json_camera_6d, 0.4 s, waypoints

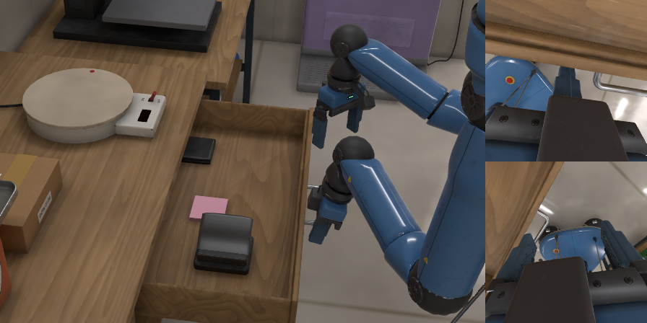R 205 -62 1568, -4 79 61, 79 -35 50, 94. L 154 156 1484, -25 75 61, 12 -61 79, 0. Camera 1072, 4 -79 -61
{"right": {"position": [0.205, -0.062, 1.568], "rotation": [-0.613, -0.502, 0.610, 0.789, -0.352, 0.503], "gripper": 0.094}, "left": {"position": [0.154, 0.156, 1.484], "rotation": [-0.962, -0.268, -0.060, 0.119, -0.605, 0.787], "gripper": 0.000}}

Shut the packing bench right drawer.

{"right": {"position": [0.205, -0.062, 1.568], "rotation": [-0.613, -0.502, 0.610, 0.789, -0.352, 0.503], "gripper": 0.094}, "left": {"position": [0.100, 0.151, 1.490], "rotation": [-0.937, -0.330, -0.111, 0.121, -0.608, 0.785], "gripper": 0.000}}
